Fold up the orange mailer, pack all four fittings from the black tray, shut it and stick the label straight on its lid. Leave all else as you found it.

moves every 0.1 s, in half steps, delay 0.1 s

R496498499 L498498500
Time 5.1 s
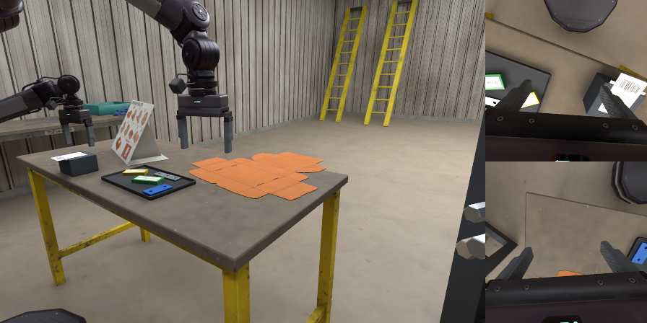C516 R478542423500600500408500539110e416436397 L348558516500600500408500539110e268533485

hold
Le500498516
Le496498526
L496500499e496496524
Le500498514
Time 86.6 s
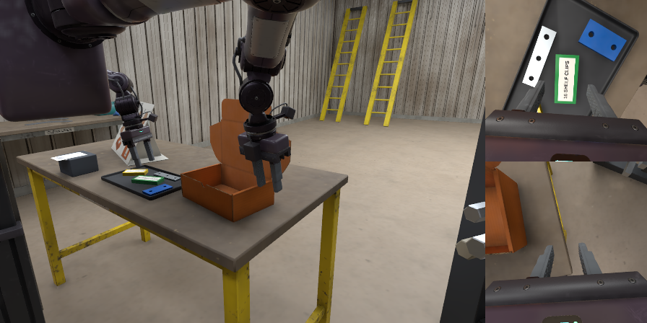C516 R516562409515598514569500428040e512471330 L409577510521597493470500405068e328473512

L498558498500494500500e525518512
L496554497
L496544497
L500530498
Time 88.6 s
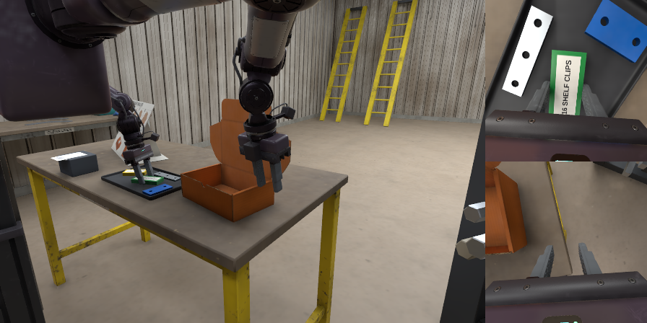C516 R516562410515598514569500428040e512471330 L409592509521598494472500404049e335477516

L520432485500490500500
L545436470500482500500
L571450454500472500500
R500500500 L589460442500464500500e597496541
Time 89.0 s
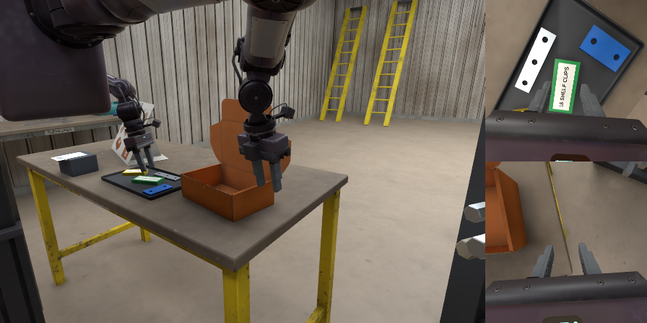C516 R516562409515598514569500428040e512470330 L414579506522597495480500402040e333475515

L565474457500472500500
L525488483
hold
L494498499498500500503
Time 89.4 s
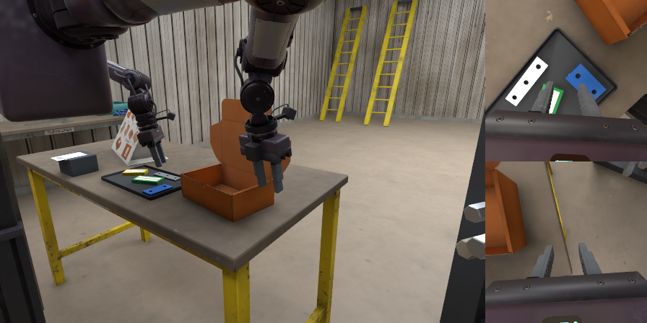C516 R517562410515598514569500428040e512471330 L427573498522597500498500400039e347474521

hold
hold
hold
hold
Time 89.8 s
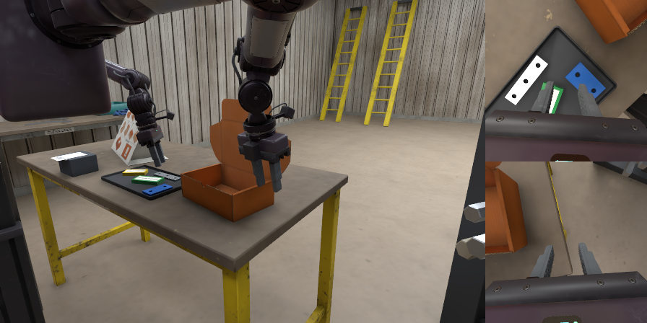C516 R516562410515598514569500428040e512471330 L427573498522597499498499400042e347474521

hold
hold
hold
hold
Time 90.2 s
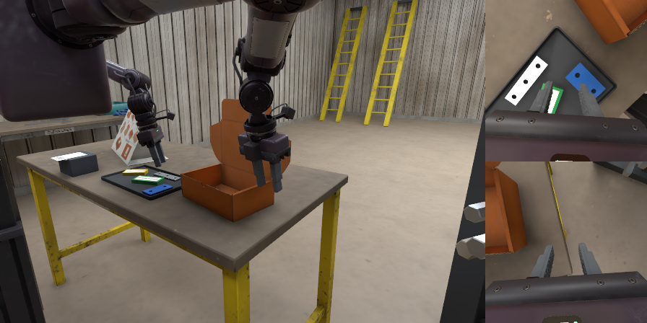C516 R516562410515598514569500428040e512471330 L427573498522597499498499400042e347474521

hold
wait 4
L480500509500508500526
L460500522500518500500
L440502534502526498500
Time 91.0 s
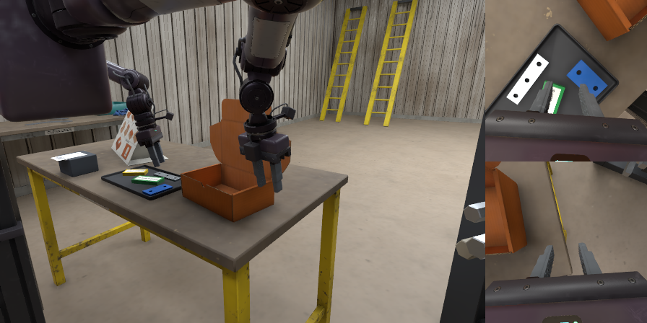C516 R516562410515598514569500428040e512471330 L424573500522597498494499400042e345474520

L432502538502530498500
L440502534500526500500
L458502524500520500500
L480502511
